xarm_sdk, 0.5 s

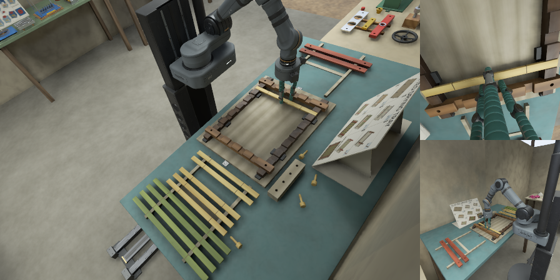R 443 163 30, 0 0 -100, -86 -50 0, 39. Base. Camera 898 -584 869, -53 33 -78, 70 69 -18
arm.set_servo_cartesian([442.8, 162.6, 29.6, 180.0, -0.1, -59.9])
arm.set_gripper_position(259)
base.move(0.0, 0.0, 0.0)

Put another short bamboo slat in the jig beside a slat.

arm.set_servo_cartesian([443.4, 160.8, 48.0, 180.0, -0.2, -59.9])
arm.set_gripper_position(278)
base.move(0.0, -0.1, 0.0)
